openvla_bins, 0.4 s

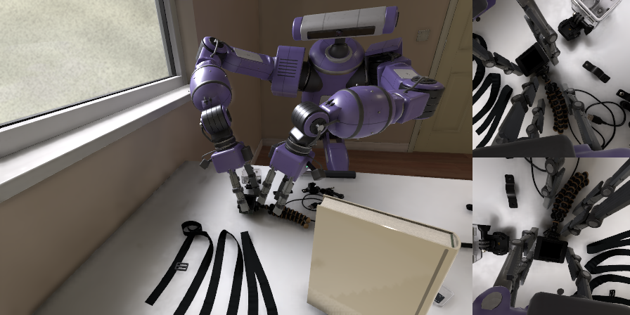R 30 122 691, 35 92 21, -24 30 -92, 64. L 112 117 665, -25 84 49, 59 -27 76, 43. Camera 458, -7 -89 -45

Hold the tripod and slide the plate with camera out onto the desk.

128 128 128 128 128 128 99 127 135 132 128 130 129 65
